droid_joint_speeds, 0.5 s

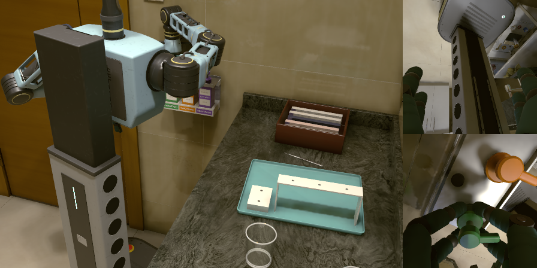R joints 86 -14 -79 56 80 -98 -158, 465 129 954, 0 -1 -100, -68 -73 0, 6, tips 19 -11 129, 19 11 129, -19 11 129, -19 -11 130. L joints -41 40 9 137 -112 105 -32, 155 229 784, -41 -39 -82, 54 -83 13, 112, tips 19 66 131, 19 -66 131, -19 -66 131, -19 66 131. Torso joints 664. Base. Camera -816 -959 1644, 69 51 -51, 60 -80 1

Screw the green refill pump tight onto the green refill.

[-0.02, 0.00, -0.01, -0.01, -0.01, 0.01, 0.01, 1.00, 0.000, 0.000, 0.000, 0.000, 0.000, 0.000, 0.000, 0.000, 0.000, 0.000, 0.000, 0.000, 0.00, 0.00, 0.00, 0.00, 0.00, 0.00, 0.00, 0.00, 0.000, 0.000, 0.000, 0.000, 0.000, 0.000, 0.000, 0.000, 0.000, 0.000, 0.000, 0.000, 0.000, 0.000, 0.000, 0.000]
